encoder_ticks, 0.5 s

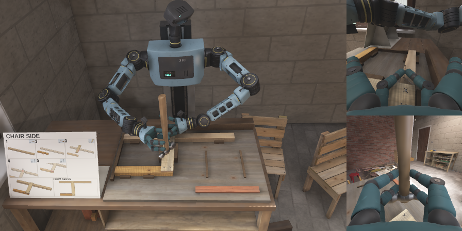R joints 56 35 -56 81 129 -18 23, 672 -39 202, 60 80 0, 80 -60 0, 16, tips 19 -16 130, 19 16 131, -19 17 130, -19 -17 130. L joints 82 38 -112 103 -136 -21 -61, 458 -79 98, 16 -98 -11, -99 -16 0, 112, tips 19 91 116, 19 -91 117, -19 -6 131, -19 10 131. Torso joints 610. Base. Camera 1608 74 1083, -79 -6 -61, -3 100 -6
2689,2447,1407,2974,3511,1842,2313,16,19,-16,130,19,16,131,-19,17,130,-19,-17,130,2977,2482,776,3225,500,1808,1358,112,19,91,116,19,-91,117,-19,-6,131,-19,10,131,610,0,0,2048

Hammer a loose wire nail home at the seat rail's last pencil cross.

2690,2448,1407,2976,3511,1843,2315,1,19,9,117,18,-21,108,-20,-19,108,-20,20,106,2963,2482,773,3216,495,1798,1349,112,19,91,116,19,-90,116,-19,-4,131,-19,8,130,610,0,0,2048
